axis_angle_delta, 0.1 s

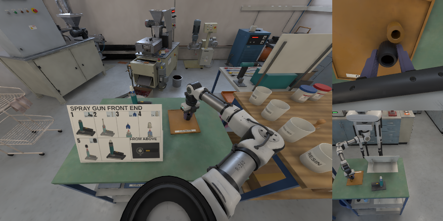R 764 -124 31, -1 1 -100, 47 -89 -1, 36. Base. Camera 252 3 593, 71 3 -71, 4 -100 0

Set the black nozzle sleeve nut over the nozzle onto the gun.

position: -0.3 1.1 3.8; rotation: 0.00 0.00 1.00 9.0; gripper: 0.0
